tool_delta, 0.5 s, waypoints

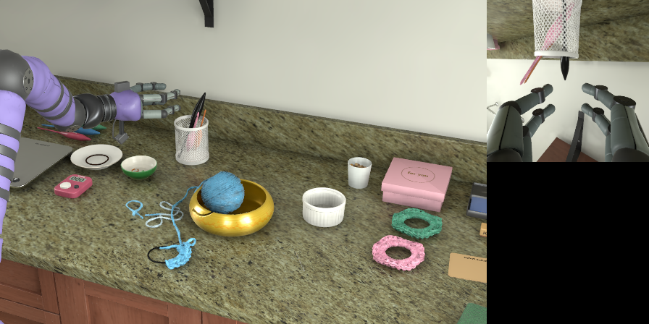R -176 626 1534, 79 9 61, -62 6 78, 44, tips 18 -30 147, 18 30 146, -18 30 147, -18 -30 147. Camera 790, 0 46 89, 100 0 0

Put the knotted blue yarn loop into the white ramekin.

R459498433500500500506t500498500i500503500m500504500r500496500
